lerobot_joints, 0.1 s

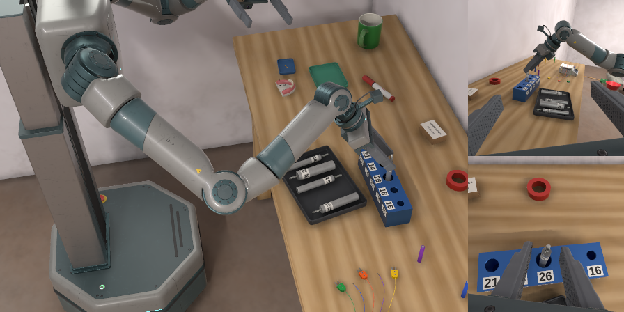R joints 52 42 -35 92 -143 86 38, 788 -410 129, 58 -12 -80, -21 -98 0, 40. L joints 28 35 -16 119 -81 56 -20, 572 82 260, 26 -96 -10, -92 -28 27, 128. Torso joints 682. Camera 280 -1505 1366, 7 69 -72, 99 -15 -5
{"right_j1.pos": 52.0, "right_j2.pos": 41.7, "right_j3.pos": -35.4, "right_j4.pos": 91.8, "right_j5.pos": -142.9, "right_j6.pos": 85.9, "right_j7.pos": 37.6, "right_grip.pos": 31, "left_j1.pos": 27.9, "left_j2.pos": 35.1, "left_j3.pos": -16.3, "left_j4.pos": 118.8, "left_j5.pos": -81.5, "left_j6.pos": 55.9, "left_j7.pos": -19.6, "left_grip.pos": 100, "t1.pos": 681.6}

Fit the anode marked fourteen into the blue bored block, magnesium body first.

{"right_j1.pos": 50.3, "right_j2.pos": 40.8, "right_j3.pos": -36.2, "right_j4.pos": 88.7, "right_j5.pos": -144.4, "right_j6.pos": 81.8, "right_j7.pos": 36.8, "right_grip.pos": 31, "left_j1.pos": 27.9, "left_j2.pos": 35.1, "left_j3.pos": -16.3, "left_j4.pos": 118.8, "left_j5.pos": -81.5, "left_j6.pos": 55.9, "left_j7.pos": -19.6, "left_grip.pos": 100, "t1.pos": 681.6}
